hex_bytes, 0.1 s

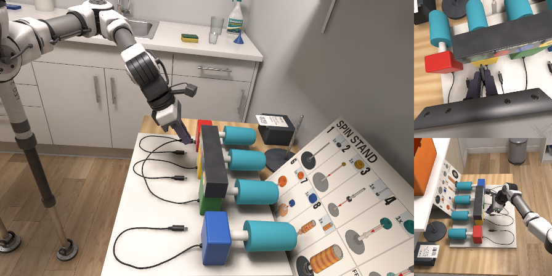R -6 417 594, 53 85 3, 8 -1 -100, 11. Camera 553, 7 57 82, 99 -13 0

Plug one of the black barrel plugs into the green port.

8267FE812800800800FFC
